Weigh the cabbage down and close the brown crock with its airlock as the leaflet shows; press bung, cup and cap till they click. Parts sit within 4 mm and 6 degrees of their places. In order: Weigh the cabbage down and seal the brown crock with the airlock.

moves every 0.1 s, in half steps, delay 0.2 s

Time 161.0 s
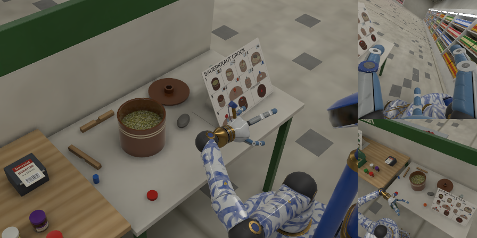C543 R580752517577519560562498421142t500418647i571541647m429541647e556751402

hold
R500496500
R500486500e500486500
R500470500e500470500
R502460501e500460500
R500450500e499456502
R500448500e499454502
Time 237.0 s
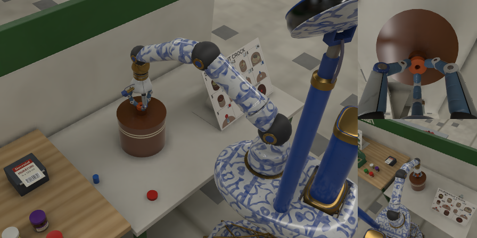C543 R471790579499600500468500595029t500477645i520514645m482510644e529695533

hold
R500510500
R500502500
R500494500
R502488501
hold
Rt500535478m539478466
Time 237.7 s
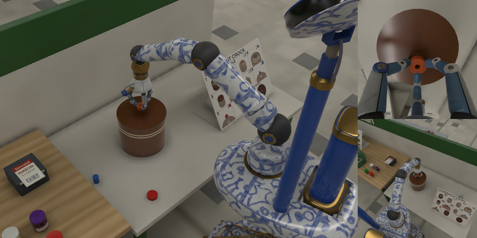C543 R471790579499600499467500595030t500476645i520514645m482510645e530695533

R500490500
hold
hold
Ri461473465m540479465
hold
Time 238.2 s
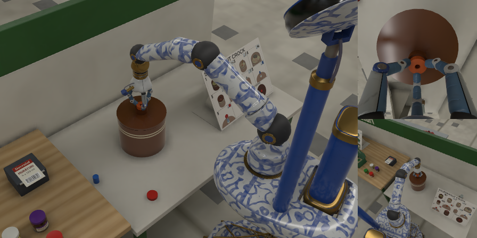C543 R471789579499600499468500595030t500476645i520515645m482510645e530694533

hold
hold
hold
R501500498
R501504498t500528485i468478476m532482476
Rt500510496i488492494m512493494
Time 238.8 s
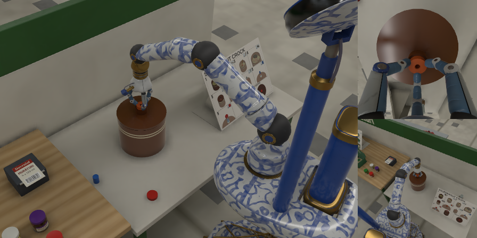C543 R471790579499600499468500595030t500476645i520514646m482510645e529694533

Rt500499500i500500501m500500501
R500500500t500499500i501500500m499500500
Rt500499500i501500500m499501500
Rt500499499i501501499m499501499
Rt500495500i504502500m494504500
Rt500492500i507502500m491506500
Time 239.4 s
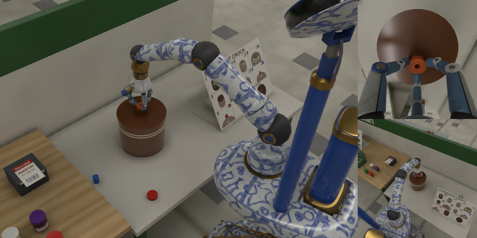C543 R470790579499600499468500595037t500473646i523516646m479511646e529695533

Rt500494501m492505501
Rt500498501
R502496501t500498501i503501501m497502501
R502478501502500501500i502500500
R502462501505502504500
